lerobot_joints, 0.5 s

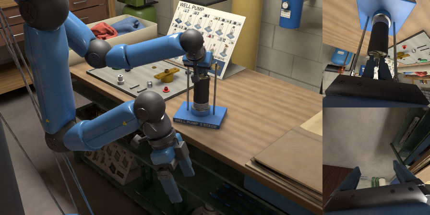R joints 54 -7 133 2 -105 -5, 293 -495 134, 24 -27 -93, 75 66 0, 94. L joints -39 41 67 -42 -98 72, 637 -51 196, 49 45 -74, -67 74 1, 16. Torso joints 686. Base. Camera -105 -1170 794, 40 78 -49, 89 -46 -2
{"right_j1.pos": 54.0, "right_j2.pos": -7.2, "right_j3.pos": 133.0, "right_j4.pos": 2.1, "right_j5.pos": -104.6, "right_j6.pos": -4.7, "right_grip.pos": 100, "left_j1.pos": -39.5, "left_j2.pos": 40.8, "left_j3.pos": 67.1, "left_j4.pos": -42.1, "left_j5.pos": -98.0, "left_j6.pos": 71.7, "left_grip.pos": 17, "t1.pos": 686.5, "forward.pos": 0.0, "left.pos": 0.0, "turn_left.pos": 0.0}

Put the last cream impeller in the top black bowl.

{"right_j1.pos": 53.9, "right_j2.pos": -7.2, "right_j3.pos": 133.0, "right_j4.pos": 2.1, "right_j5.pos": -104.5, "right_j6.pos": -4.6, "right_grip.pos": 100, "left_j1.pos": -39.4, "left_j2.pos": 40.1, "left_j3.pos": 66.3, "left_j4.pos": -41.7, "left_j5.pos": -96.6, "left_j6.pos": 72.9, "left_grip.pos": 33, "t1.pos": 686.5, "forward.pos": 0.0, "left.pos": 0.0, "turn_left.pos": 0.0}
